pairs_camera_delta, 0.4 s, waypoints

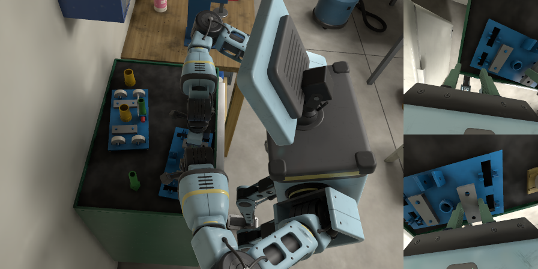R -24 36 1135, -7 54 84, 17 -82 54, 33. L -24 180 973, -8 55 83, 4 -83 55, 44. Base. Camera 1023, 7 -54 -84

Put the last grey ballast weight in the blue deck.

R: position x=-1 y=+9 z=+13 rotation rx=+0.0 ry=-0.6 rz=-0.1 grip=-33 | L: position x=+1 y=+0 z=+1 rotation rx=-0.2 ry=+0.0 rz=+0.0 | base forward=+0 left=+0 turn_left=+0.0
